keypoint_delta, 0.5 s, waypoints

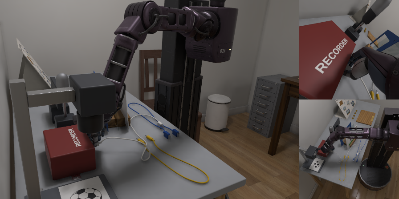R -164 398 672, 0 100 2, -48 -2 87, 17, tips 10 25 104, 17 55 106, 3 55 106, -10 48 102, -23 50 92. Base. Camera 445, 1 35 94, 100 -4 0

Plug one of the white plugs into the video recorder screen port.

R521503514451493485465495459t503506499i500496499m501495499r500501500l500501500 B500500500
